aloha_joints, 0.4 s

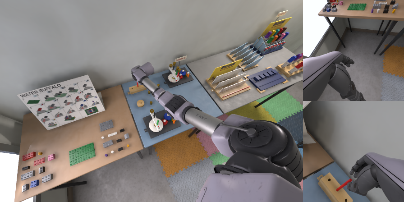R joints 38 18 47 12 -44 4, 672 -484 154, 10 -3 -99, 96 -26 10, 22, tips 15 28 125, 22 65 126, 5 66 126, -11 40 66, -27 38 59. L joints -62 26 133 20 -56 35, 77 287 92, -41 -34 -84, -86 -17 49, 96, tips 15 12 123, 26 -105 124, 5 -106 125, -16 -106 122, -40 -102 103. Torso joints 580. Base. Head -53 60. Camera 200 -53 895, 30 -40 -87, -80 -60 0
[-1.084, 0.453, 2.322, 0.348, -0.973, 0.605, 1.00, 0.015, 0.012, 0.123, 0.026, -0.105, 0.124, 0.005, -0.106, 0.125, -0.016, -0.106, 0.122, -0.040, -0.102, 0.103, 0.659, 0.322, 0.826, 0.202, -0.767, 0.072, 0.23, 0.015, 0.028, 0.125, 0.022, 0.065, 0.126, 0.005, 0.066, 0.126, -0.011, 0.040, 0.066, -0.027, 0.038, 0.059, 0.580, 0.000, 0.000, 0.000, -0.922, 1.048]

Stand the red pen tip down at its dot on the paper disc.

[-1.084, 0.453, 2.323, 0.348, -0.973, 0.605, 1.00, 0.015, 0.012, 0.123, 0.026, -0.105, 0.124, 0.005, -0.106, 0.125, -0.016, -0.106, 0.122, -0.040, -0.102, 0.103, 0.677, 0.311, 0.738, 0.202, -0.695, 0.056, 0.23, 0.015, 0.028, 0.125, 0.022, 0.065, 0.126, 0.005, 0.066, 0.126, -0.011, 0.040, 0.065, -0.027, 0.038, 0.059, 0.580, 0.000, 0.000, 0.000, -0.922, 1.048]
